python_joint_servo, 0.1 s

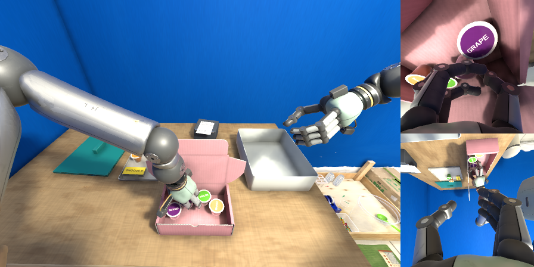R joints 135 52 -130 91 -31 70 -24, 549 -182 306, -13 81 -57, -99 -17 -1, 42, tips 0 -31 145, 23 29 147, 0 29 147, -23 29 147. L joints 121 30 -124 131 -57 -7 70, 457 116 41, 28 -7 -96, 43 90 6, 56, tips 0 31 144, 23 18 116, 0 -42 147, -23 19 115. Torso joints 674. Base. Camera 141 13 557, 80 13 -59, 17 -99 0
right.servo_j([2.351, 0.913, -2.272, 1.584, -0.534, 1.219, -0.416])
right.gripper.move(0.042)
right.move_thumb(0.000, -0.031, 0.145)
right.move_index(0.023, 0.029, 0.147)
right.move_middle(0.000, 0.029, 0.147)
right.move_ring(-0.023, 0.029, 0.147)
left.servo_j([2.113, 0.516, -2.161, 2.293, -1.004, -0.131, 1.223])
left.gripper.move(0.056)
left.move_thumb(0.000, 0.031, 0.144)
left.move_index(0.023, 0.018, 0.116)
left.move_middle(0.000, -0.042, 0.147)
left.move_ring(-0.023, 0.019, 0.115)
torso.move(0.674)
base.move(0.000, 0.000, 0.000)

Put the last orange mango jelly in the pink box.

right.move_index(0.023, 0.029, 0.146)
right.move_middle(0.000, 0.029, 0.146)
right.move_ring(-0.023, 0.029, 0.146)
left.servo_j([2.115, 0.516, -2.161, 2.293, -1.004, -0.129, 1.224])
left.gripper.move(0.059)
left.move_thumb(0.000, 0.034, 0.145)
left.move_index(0.023, 0.019, 0.116)
left.move_middle(0.000, -0.043, 0.147)
left.move_ring(-0.023, 0.019, 0.116)
